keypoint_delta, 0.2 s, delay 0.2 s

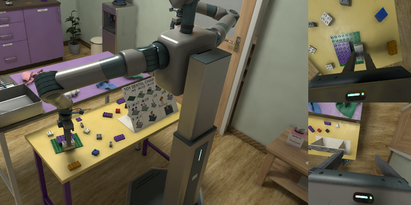R 230 668 1891, 0 100 0, 72 0 69, 128. L -389 1079 1201, 0 100 -1, 50 -1 -87, 30. Base. Camera 1134, 5 54 84, 100 -9 0

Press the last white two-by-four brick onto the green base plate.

R500500500500500500500500500 L499508504484501526514500473 B500500500
